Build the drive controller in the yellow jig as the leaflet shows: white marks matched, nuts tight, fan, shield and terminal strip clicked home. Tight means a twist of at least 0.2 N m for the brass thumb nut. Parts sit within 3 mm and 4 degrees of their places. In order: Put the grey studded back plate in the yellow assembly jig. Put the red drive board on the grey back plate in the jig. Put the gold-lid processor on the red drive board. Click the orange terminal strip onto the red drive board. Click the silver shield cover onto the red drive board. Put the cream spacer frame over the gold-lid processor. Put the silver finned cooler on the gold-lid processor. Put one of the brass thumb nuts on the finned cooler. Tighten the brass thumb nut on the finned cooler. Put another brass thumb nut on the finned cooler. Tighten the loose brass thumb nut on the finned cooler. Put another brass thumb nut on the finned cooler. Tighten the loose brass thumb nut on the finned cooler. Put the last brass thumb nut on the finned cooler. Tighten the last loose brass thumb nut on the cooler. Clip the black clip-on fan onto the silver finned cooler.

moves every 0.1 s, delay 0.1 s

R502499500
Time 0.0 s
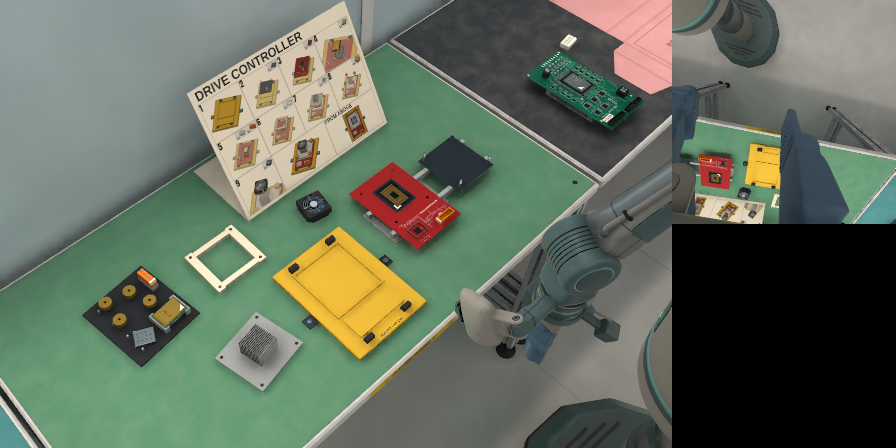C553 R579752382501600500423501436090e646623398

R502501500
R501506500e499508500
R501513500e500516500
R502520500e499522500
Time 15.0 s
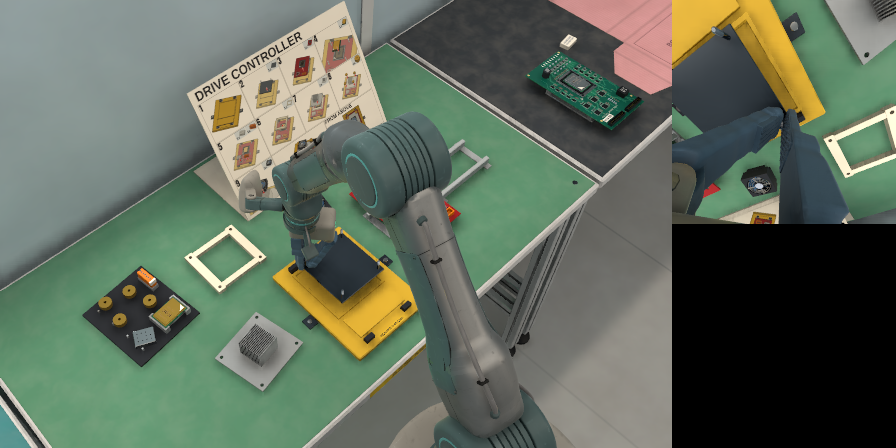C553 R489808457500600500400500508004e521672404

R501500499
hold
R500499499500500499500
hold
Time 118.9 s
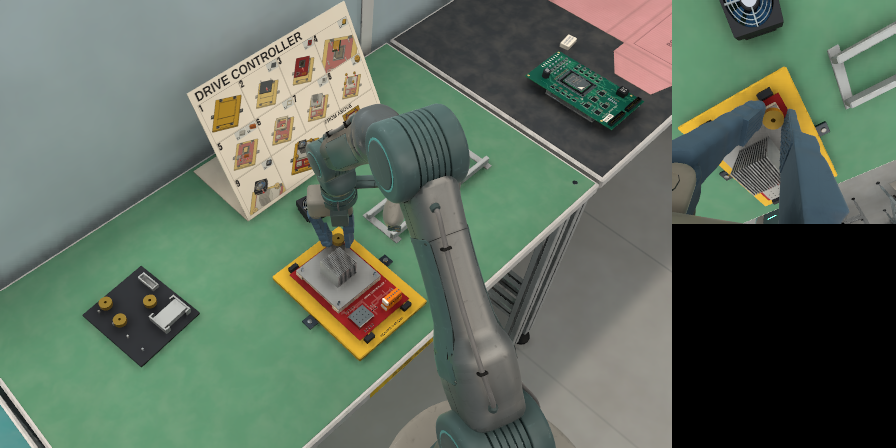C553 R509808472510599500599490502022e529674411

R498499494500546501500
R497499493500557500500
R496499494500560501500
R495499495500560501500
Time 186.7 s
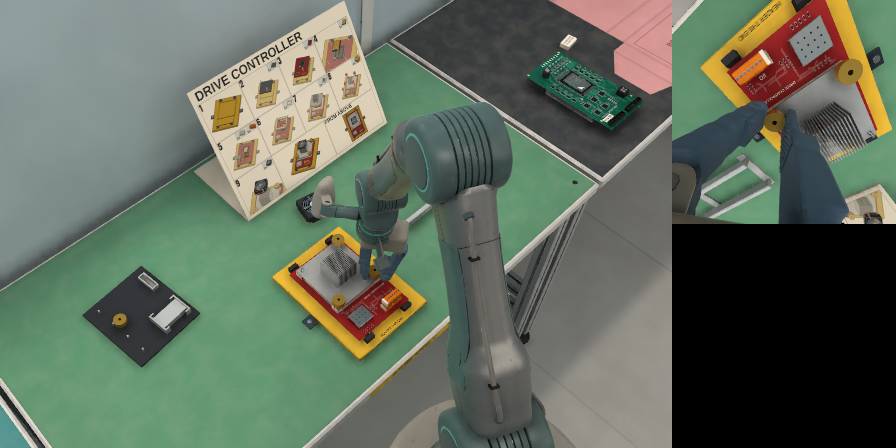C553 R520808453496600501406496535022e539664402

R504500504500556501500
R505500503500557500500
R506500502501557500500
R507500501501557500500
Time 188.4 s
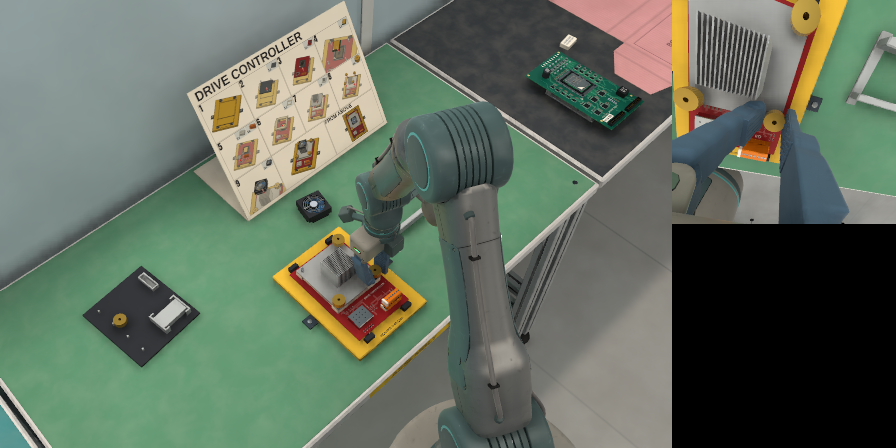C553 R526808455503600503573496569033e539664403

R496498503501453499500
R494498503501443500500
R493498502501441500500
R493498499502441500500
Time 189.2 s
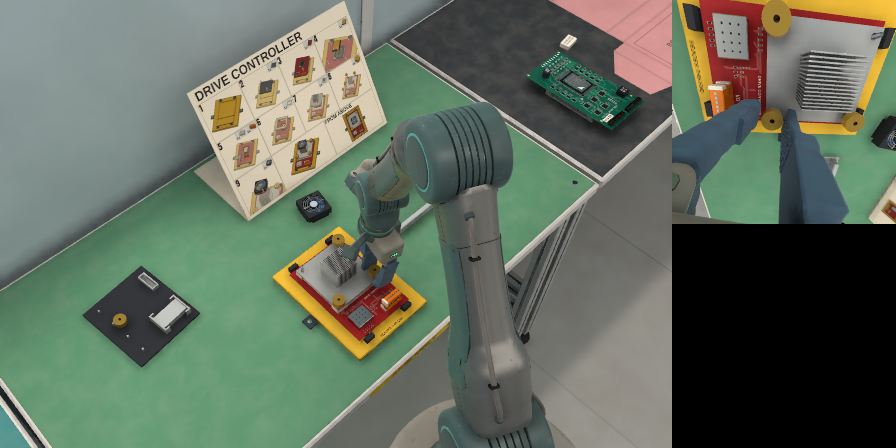C553 R521808455496600505431494572031e539664402

R496498492501440501500
R498498491500441501500
R500499491499441501500
R501499491499441501500
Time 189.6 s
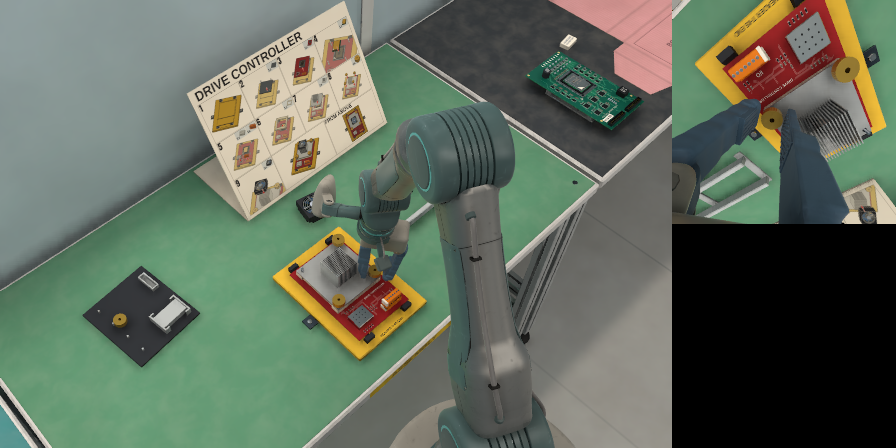C553 R519808452492600500401492492031e540664402

R503499491500441501500
R505499492500441501500
R506498493499441500500
R507498495499441499500
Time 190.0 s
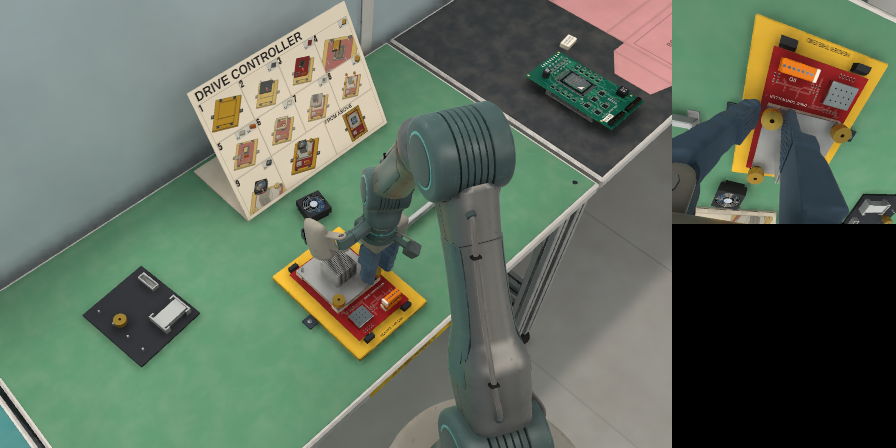C553 R521808449494600493444491418031e540665403

R507499497499444499470
R505499499499465499500
R501499501499492500500
R498500500499524500500
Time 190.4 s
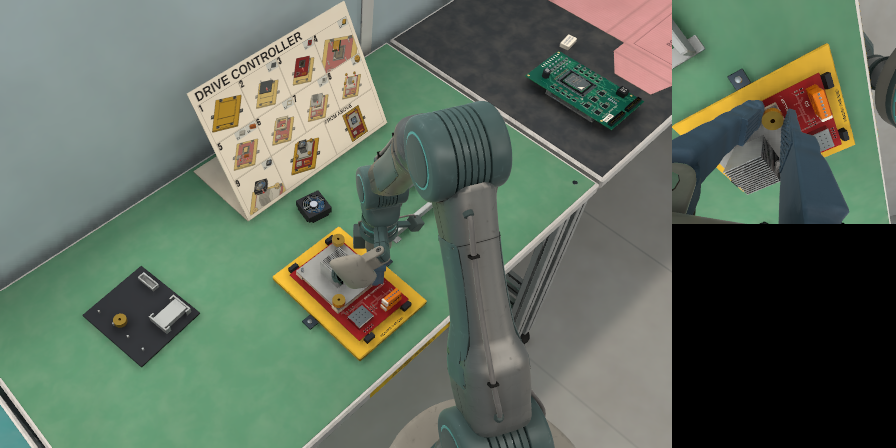C553 R523808449500599490504490401022e539665404

R495499500500548500500
R495499502500558500500
R495499503500560501500
R496499504500560501500
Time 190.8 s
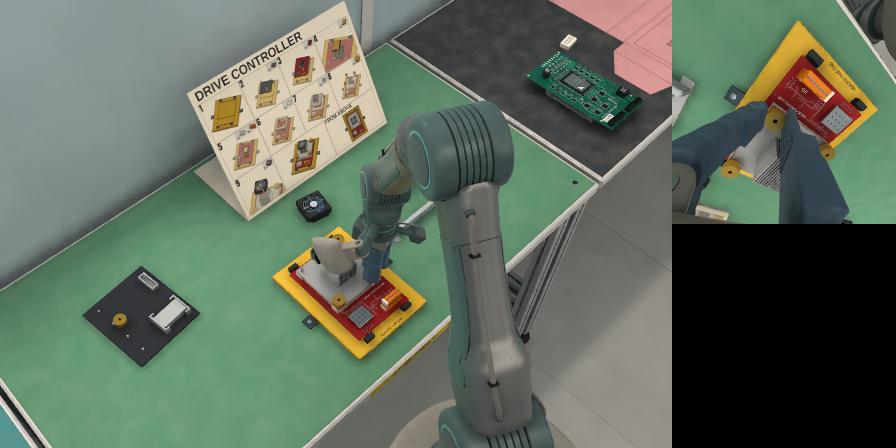C553 R521808450494599492440490421022e541665404

R497499504500559501500
R498499505500559501500
R499499505500559501500
R500499505500558501500
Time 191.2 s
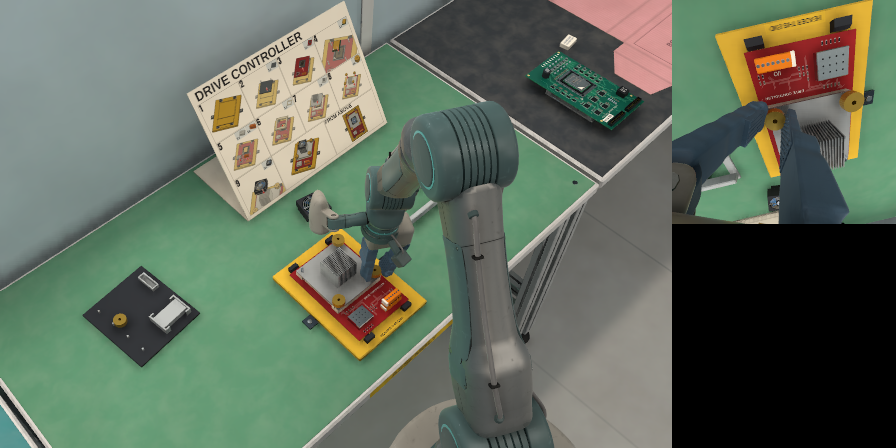C553 R520808452490599499401490497022e541664402

R501499505501557501500
R502499504501555501500
R503499504501553501500
R504499503500551501500
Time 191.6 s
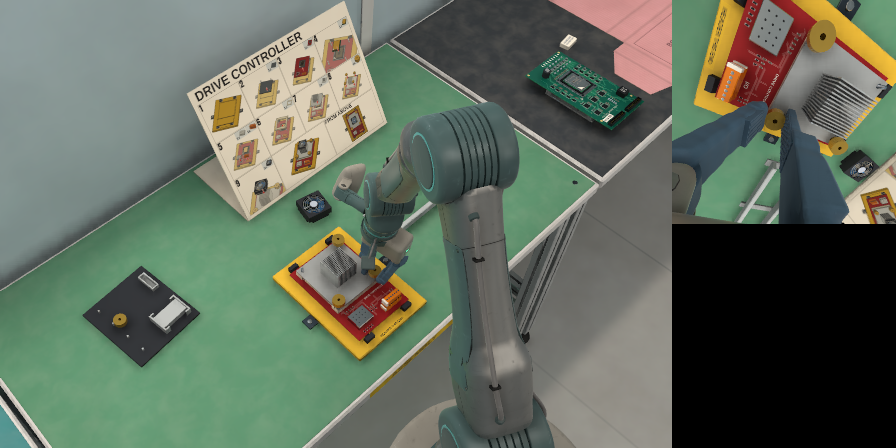C553 R521808455493600507431490572022e540663401

R504499502500551501500
R504499501501552500500
R505499500501551500500
R505499499500552500500
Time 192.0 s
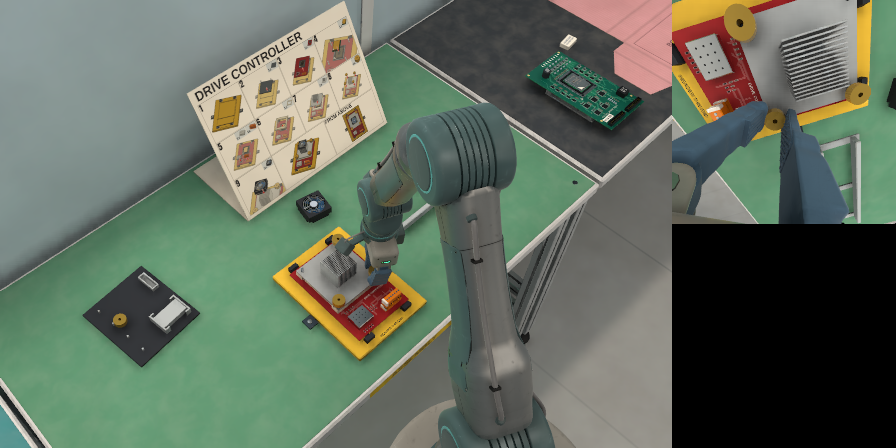C553 R523808456500599510501490599022e539663401

R505499498500555500500
R505499497500554500510
R504499498500534500509
R502499501500508500500
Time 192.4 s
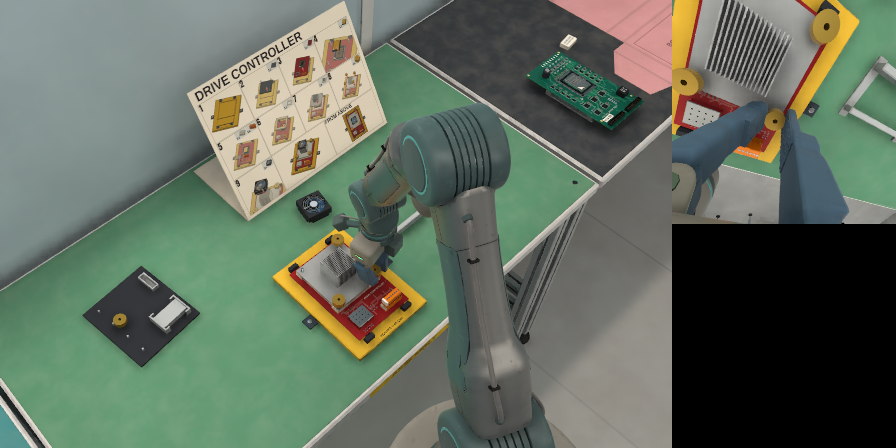C553 R525808455507599507570490571022e538664401

R499499503500477500500
R496499503500453500500
R494498502501444500500
R493498500501445500500
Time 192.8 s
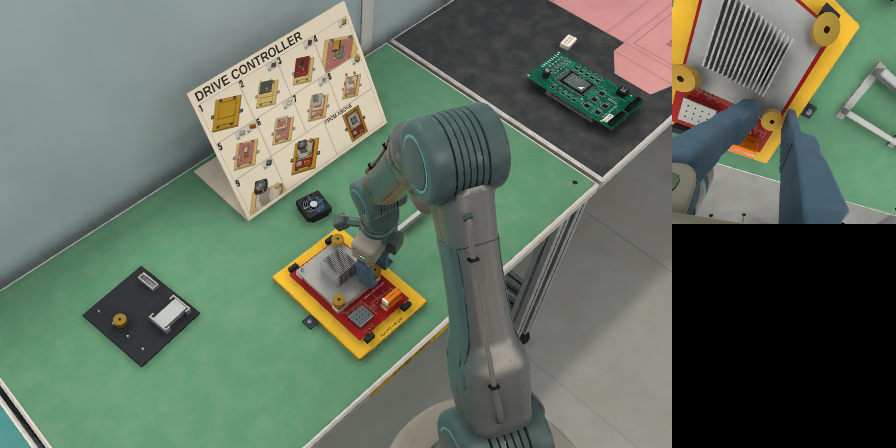C553 R525808456504600509535490593031e539664401

R492499499501447500500
R493499498500448500500
R493499496500448500500
R494498495501447500500
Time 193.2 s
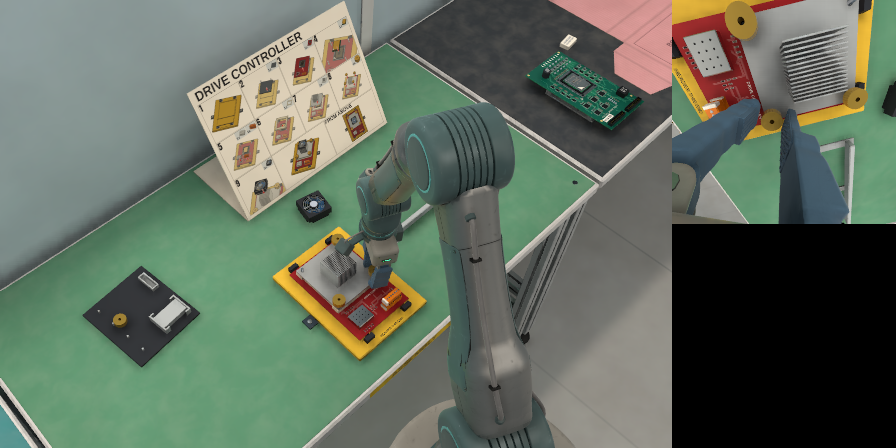C553 R521808456496600509458490590031e540663401

R495499493501445500500
R496499492500444500500
R496499492500444500500
R498499491500442500500
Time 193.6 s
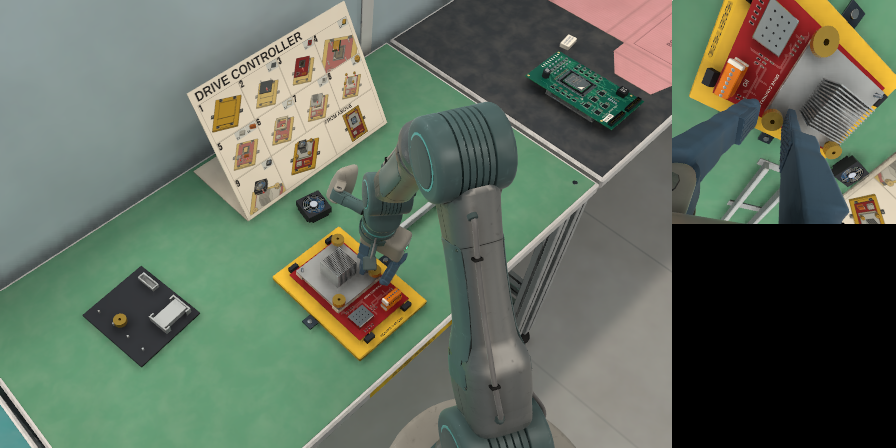C553 R519808454491599503405490530031e540664402

R501499490500441500500
R503498491500441500500
R504498492500441500500
R505499493499441499500
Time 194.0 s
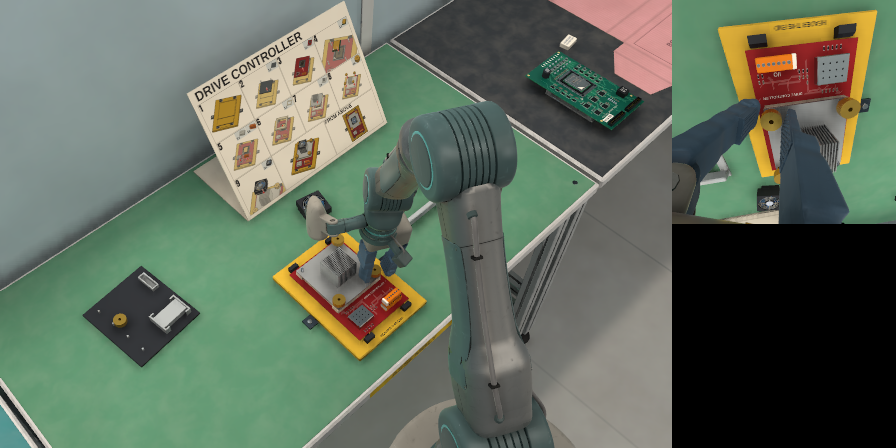C553 R520808450491599495416490446031e541664403

R507499494499441499500
R508499495500441499500
R507499497500448500500
R504499498500470500500
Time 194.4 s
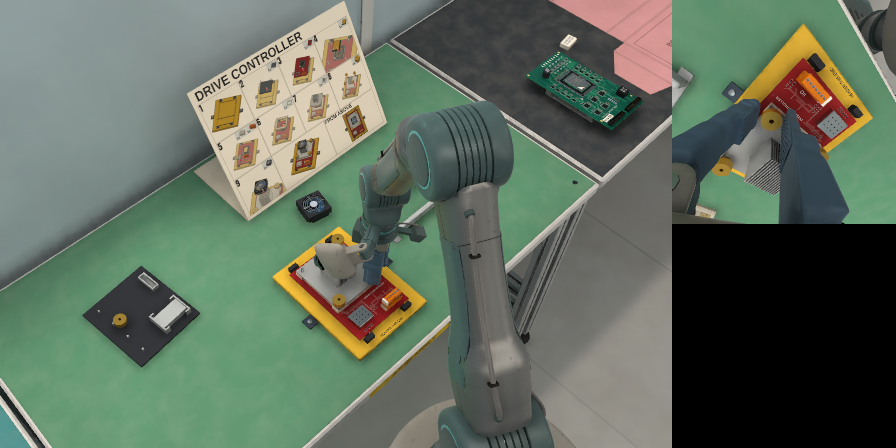C553 R523808448498599490488490401031e540665403

hold
hold
R499499500500501499469
R499499502500504499500
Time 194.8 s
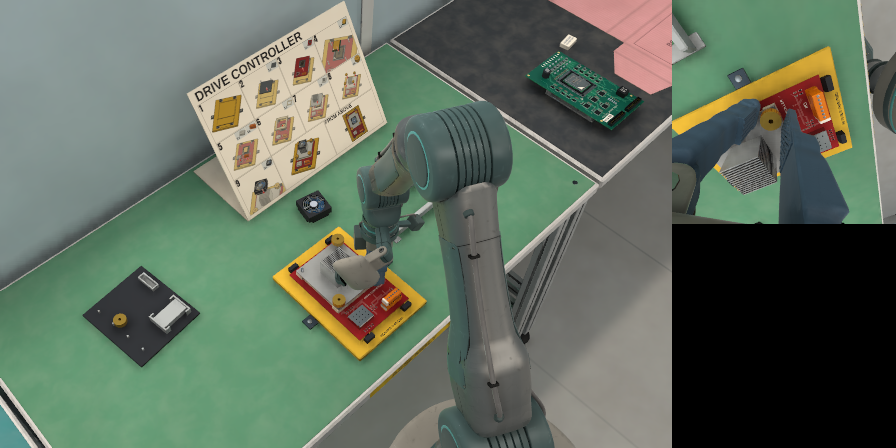C553 R523808448500599490504490401031e539665404

R497499502500525500500
R495499501500547501500
R495499501500557501500
R495499502500559501500
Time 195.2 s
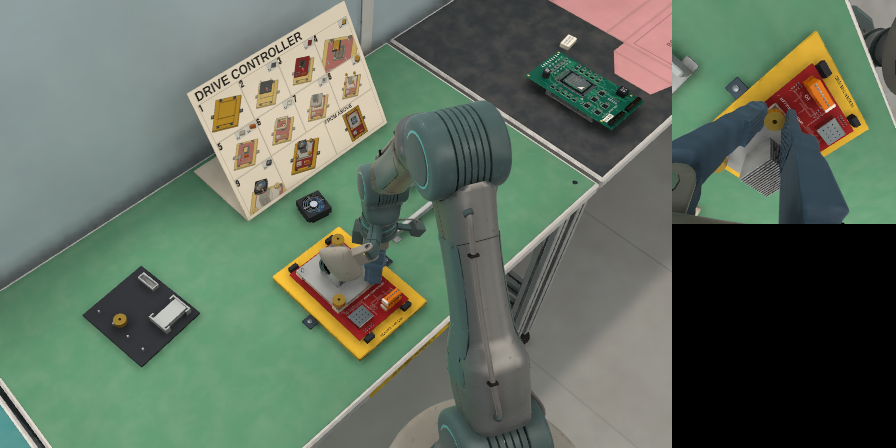C553 R522808450496599490459489409022e540665404

R496499503500560501500
R497499504500560501500
R498499505500559501500
R499499505500559501500
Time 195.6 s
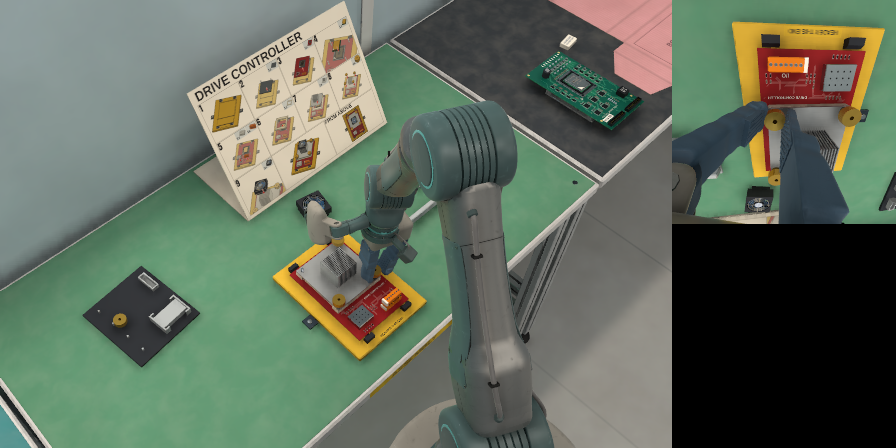C553 R520808452490599497404490475022e541664403

R500499505501558501500
R502499504501556501500
R503499504500554501500
R503499503500553501500
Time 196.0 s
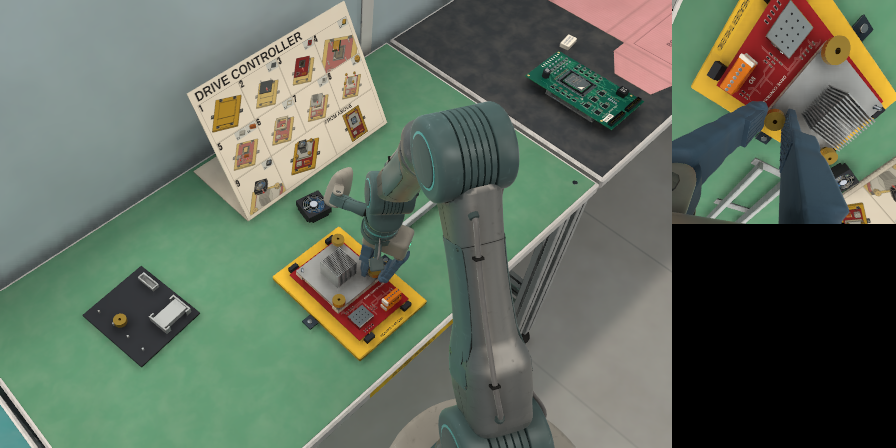C553 R521808454492599506418490557022e541663402

R504499502501552500500
R504499501501551500500
R505499500500551500500
R505499499500552500500
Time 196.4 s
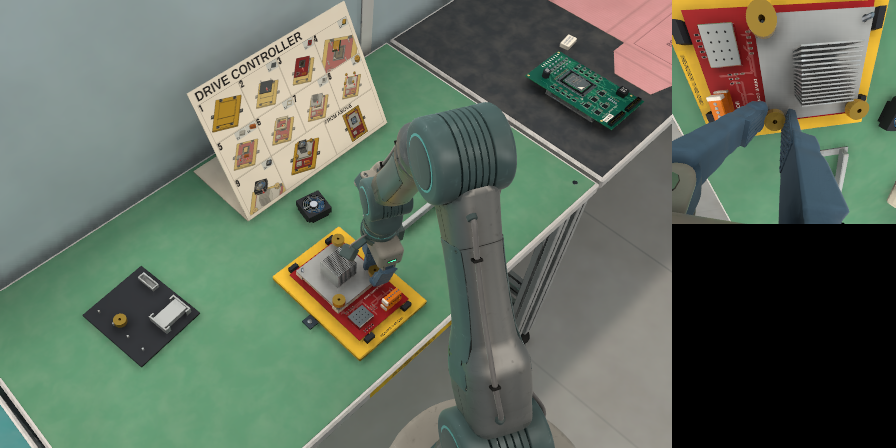C553 R523808456498599510482490598022e539663401

R505499499500552500500
R505499497500555500500
R505499497500554500510
R504499498500534500509
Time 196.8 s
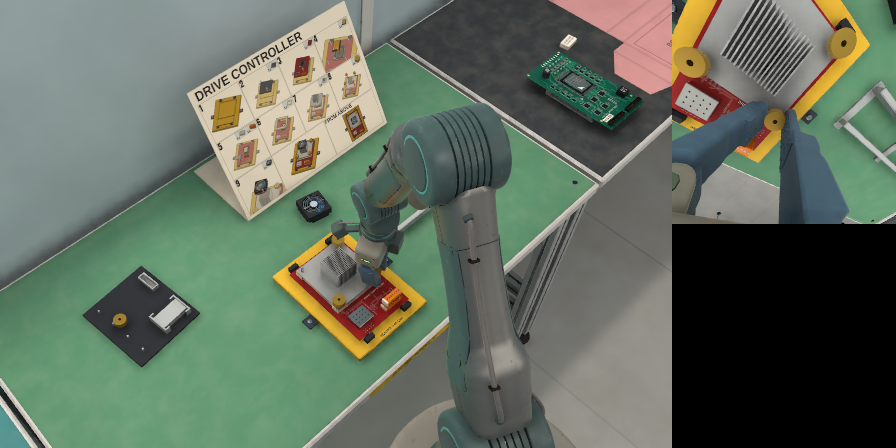C553 R525808455506599508558490581022e538664401

R502498501500508500500
R499498502500477500500
R495498503500453500500
R493499502500445500500
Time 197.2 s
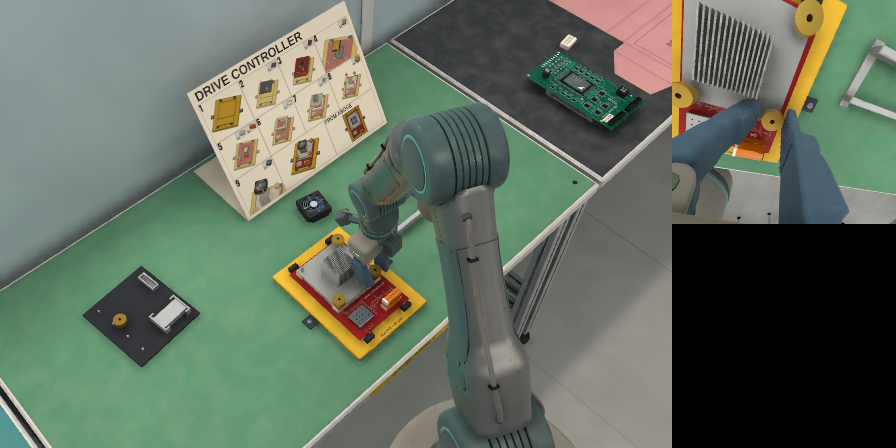C553 R525808456506599508554490584031e539664401

R493499501501445500500
R493499499501446500500
R493498497501447500500
R493498496500448500500
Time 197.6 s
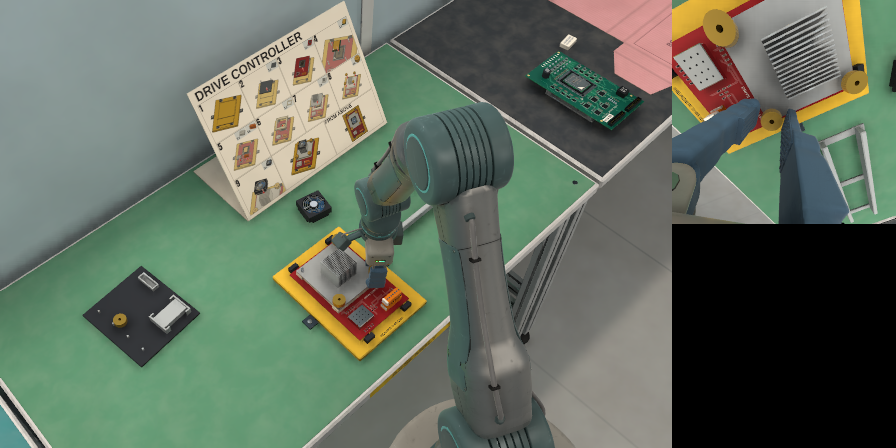C553 R522808456498599510476490596031e540663401

R494499495500447500500
R495499494500446500500
R496499493500445500500
R497499492500443500500
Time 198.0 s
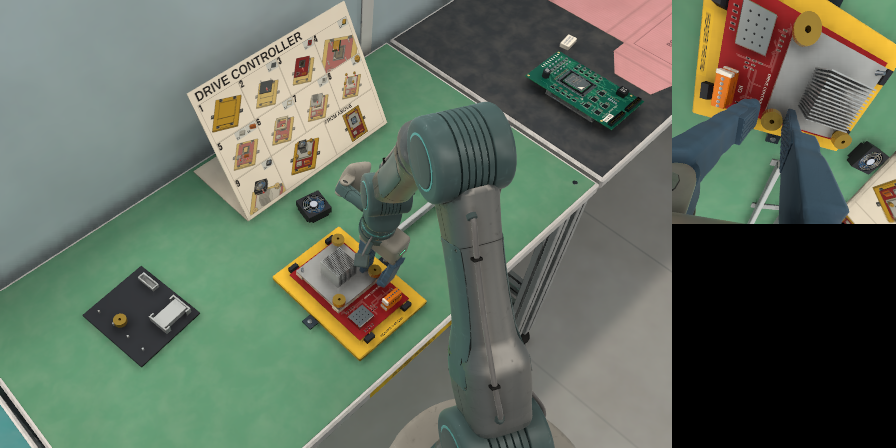C553 R520808455492600505414490550031e540664402

R498499490500442500500
R500499490500441500500
R502499491500441500500
R504499492500441500500
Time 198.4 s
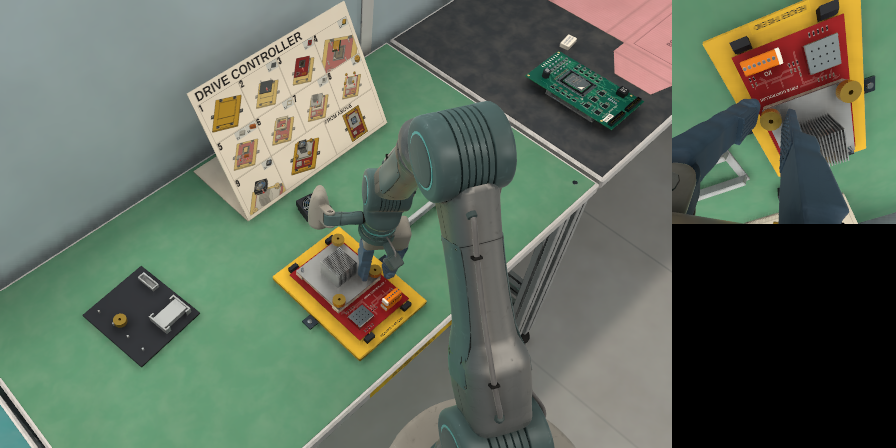C553 R519808451491600497406490466031e540664403

R506498493499441500500
R507498494499441500500
R508499495500441500500
R507499497500448499469
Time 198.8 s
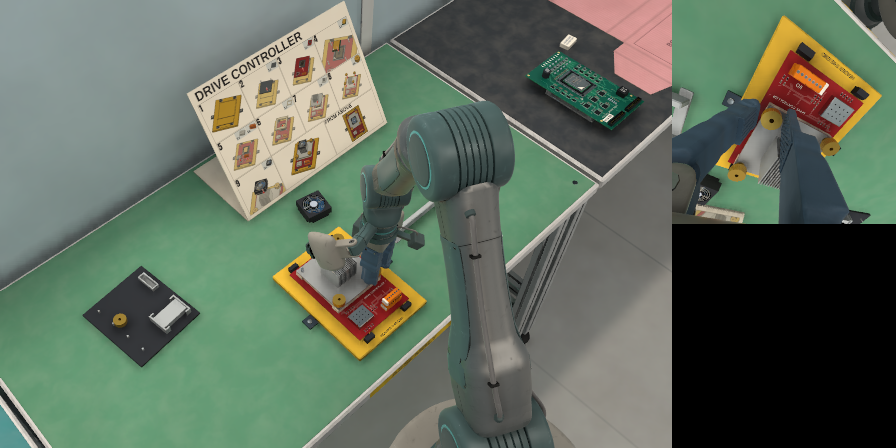C553 R522808449496599490467490406031e540665404

R504499500500470499500
R500499502500498499500
R497499500499529500500
R495499501500551500500
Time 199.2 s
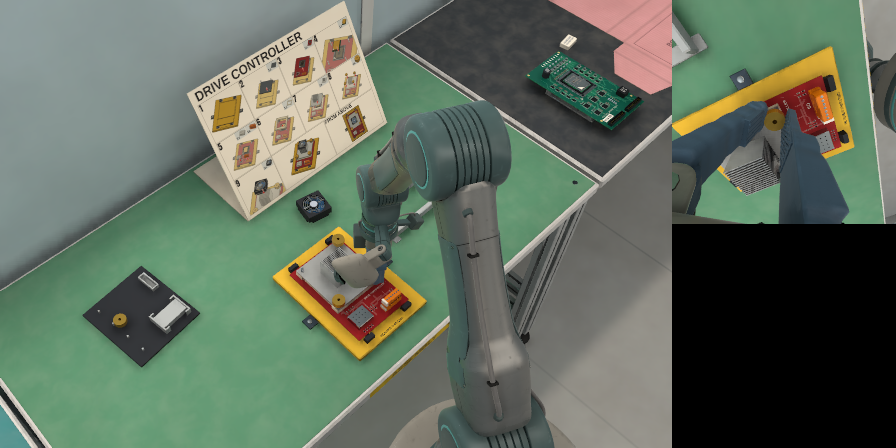C553 R523808449500599489495489401022e540665404

R494499502500559500500
R494499503500560501500
R495499504501559501500
R497499505501559501500
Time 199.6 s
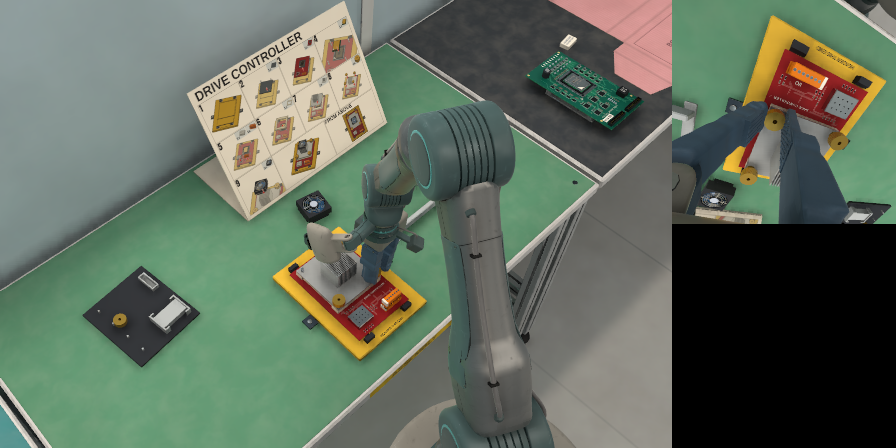C553 R521808451492599493421490440022e541665403

R498499505500559501500
R499499505500559501500
R500499505500558501500
R502499505501556501500
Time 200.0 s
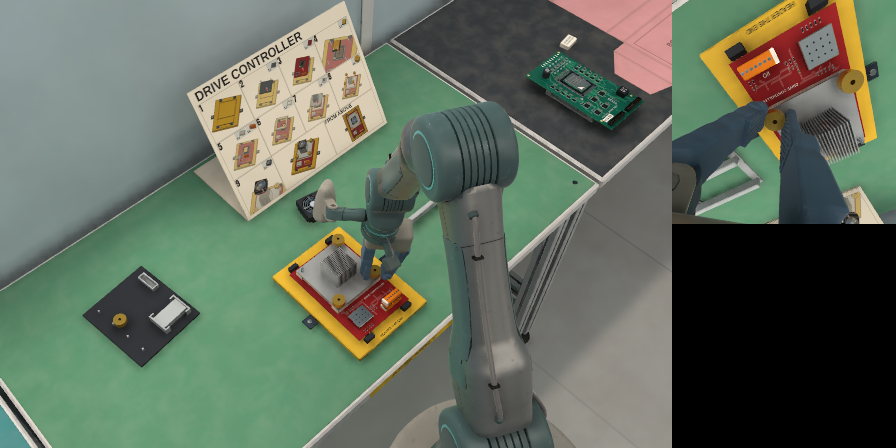C553 R520808453490600502403490523022e541664402

R503499504501554501500
R503499503501552501500
R504499502500551501500
R505499502500552501500
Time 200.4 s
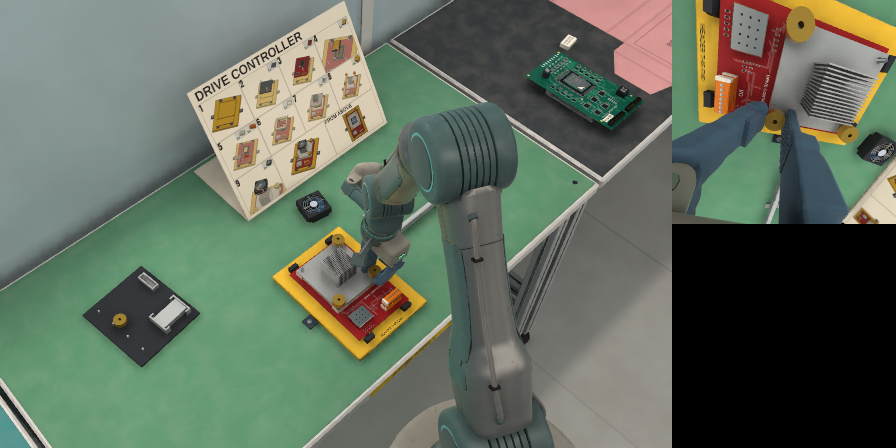C553 R522808455495600509449490586022e540663401

R505499501501552500500
R505499499501551500500
R505499498500552500500
R505499497500556500500
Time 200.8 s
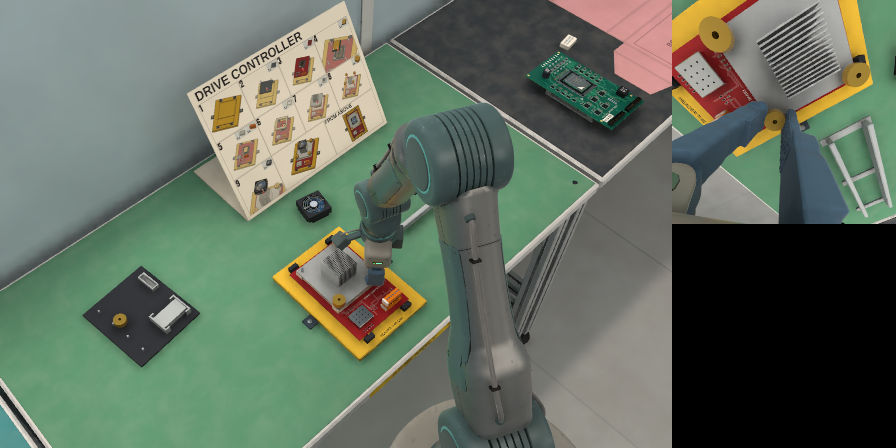C553 R524808456502599510524490597022e539663401

R504499496500551500500
R502499497500530500500
hold
R500499499
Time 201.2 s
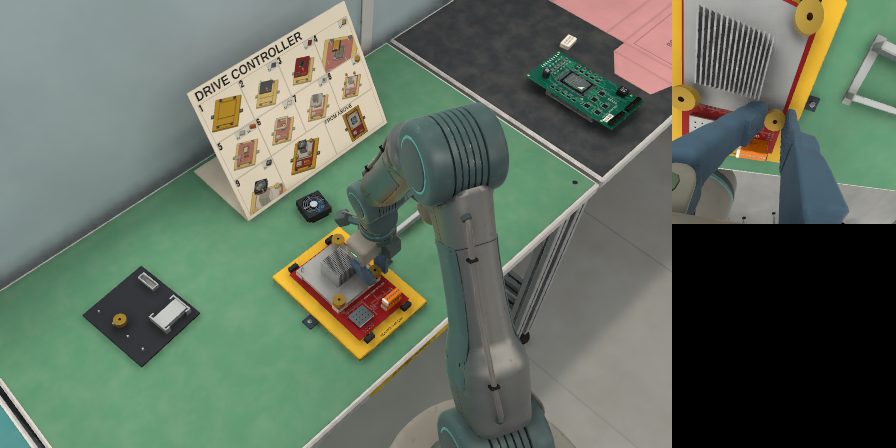C553 R526808455508599507573489568022e538664401

hold
R500499500500500500510
R501499500500500500509
R501499501500493500500
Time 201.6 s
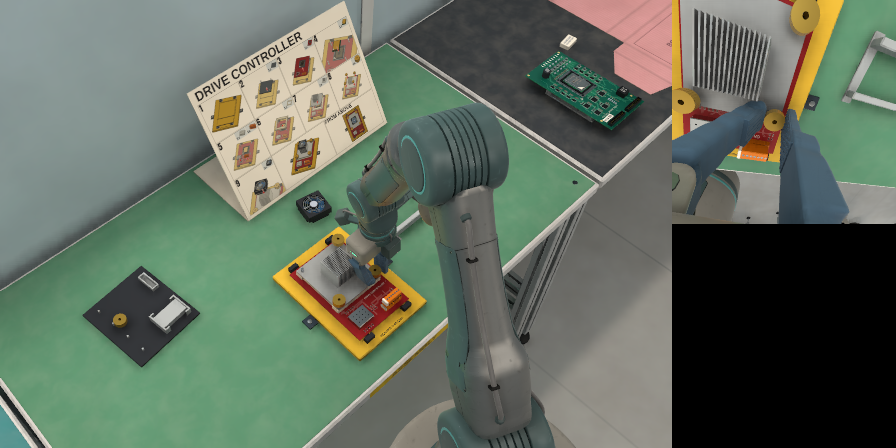C553 R526808455508599507573489568032e538664402

R499498502500470500500
R495498503500451500500
R493499502501445500500
R492499500501445500500
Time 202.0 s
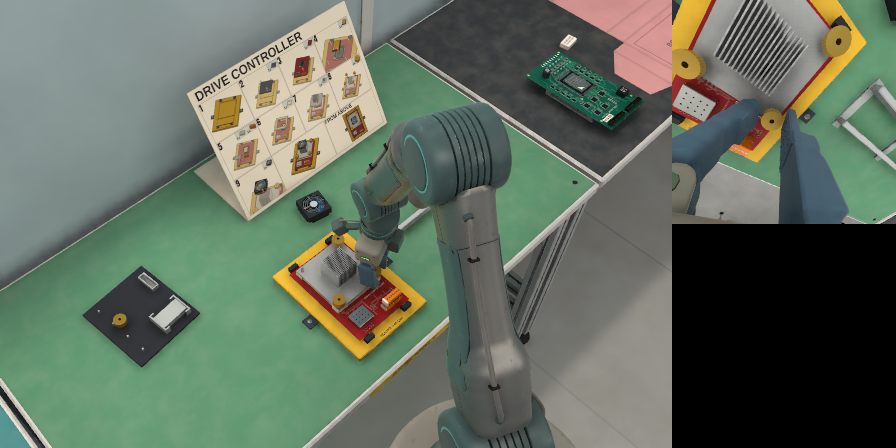C553 R524808457502599510522490597031e539664401

R493498499501446500500
R493498498500448500500
R494499496500448500500
R494499494500447500500
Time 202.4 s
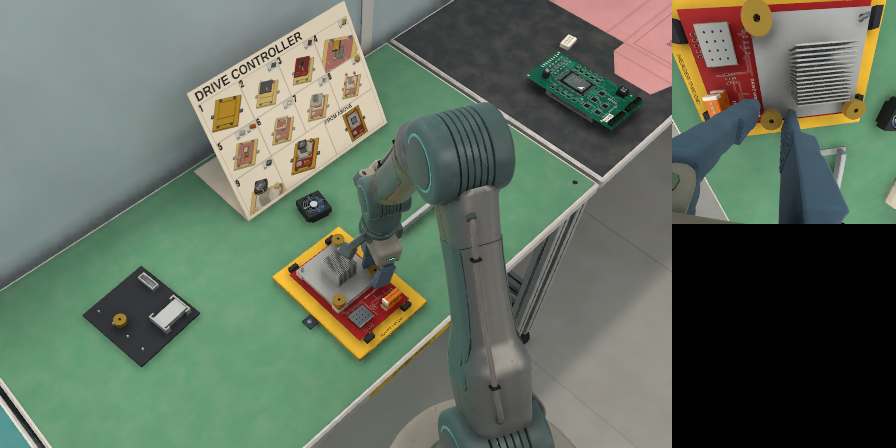C553 R521808456495599509446490583031e540664401

R495499493500445500500
R495499492500444500500
R497499491500443500500
R499499491500442500500
